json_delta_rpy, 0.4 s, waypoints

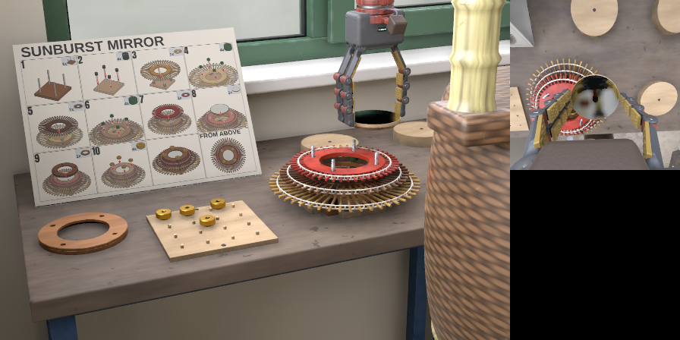R 508 63 137, 0 -1 -100, 10 -100 1, 94. Camera -647 569 474, 92 -23 -33, -25 -97 -3

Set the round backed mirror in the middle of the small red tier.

{"arm": {"position": {"x": -51.0, "y": 71.9, "z": -8.2}, "rotation": {"roll": 0.6, "pitch": 0.3, "yaw": 0.0}, "grip": 0.63}}
